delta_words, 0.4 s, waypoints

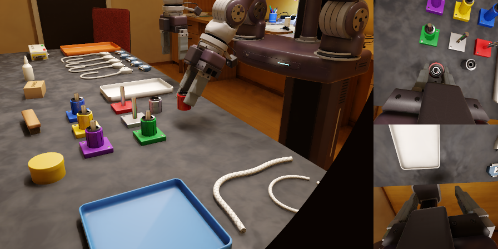R -44 224 1088, 0 100 0, -57 0 82, 94. L -2 259 733, -45 86 -23, -46 -1 89, 34. Camera 328, 0 41 91, 100 0 0

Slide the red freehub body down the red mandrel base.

R right 0 tipaway 0 L left 55 up 43 away 33 cw 6 close 34
